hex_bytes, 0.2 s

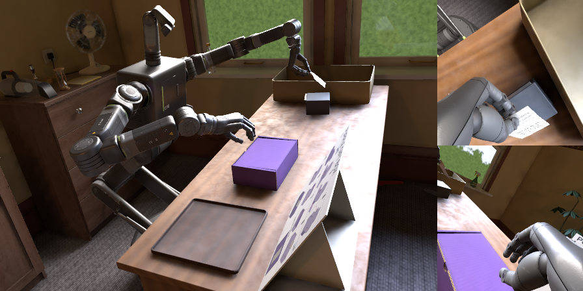R 28 494 1073, 44 85 27, 85 -50 19, 16, tips 15 31 124, 21 63 125, 4 62 125, -13 63 122, -27 65 109. L 375 466 1687, 69 70 -19, 67 -72 -18, 0, tips 15 -40 123, 21 -50 125, 5 -52 124, -12 -48 122, -28 -50 109. Base. Camera 1446, -5 43 90, 99 12 0

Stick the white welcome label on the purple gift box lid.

800800800800800800D5980080080080080080080080080080080080080080080080280D7FE800800800FFF800800800800800800800800800800800800800800800800800800
